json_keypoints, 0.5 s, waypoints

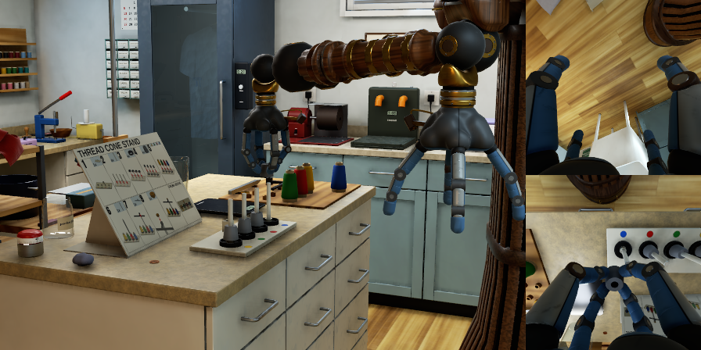R 621 -16 1036, -1 -1 -100, 85 53 -1, 29, tips 0 -24 179, 27 0 179, 0 24 179, -21 0 178. L 150 748 1097, 0 0 -100, 0 -100 0, 195, tips 0 110 179, 110 0 179, 0 -110 179, -110 0 179. Base. Camera 248 2052 1376, 18 -97 -17, -98 -18 0
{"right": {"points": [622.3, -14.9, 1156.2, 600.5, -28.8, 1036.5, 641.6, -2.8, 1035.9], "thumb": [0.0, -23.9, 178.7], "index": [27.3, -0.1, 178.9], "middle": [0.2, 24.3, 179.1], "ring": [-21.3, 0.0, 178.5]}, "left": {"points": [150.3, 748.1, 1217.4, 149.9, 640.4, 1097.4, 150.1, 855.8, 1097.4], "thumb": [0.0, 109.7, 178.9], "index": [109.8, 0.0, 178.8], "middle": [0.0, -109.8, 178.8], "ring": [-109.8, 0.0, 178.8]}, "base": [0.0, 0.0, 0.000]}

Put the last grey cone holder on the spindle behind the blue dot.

{"right": {"points": [627.1, 14.6, 1156.7, 613.2, 5.7, 1036.6, 642.0, 24.2, 1036.8], "thumb": [0.0, -10.9, 172.1], "index": [8.2, -0.9, 168.9], "middle": [3.0, 5.3, 169.1], "ring": [-5.4, 0.7, 169.5]}, "left": {"points": [149.9, 747.3, 1217.9, 149.6, 639.7, 1097.8, 149.7, 855.1, 1098.0]}, "base": [-0.1, 0.0, 0.000]}
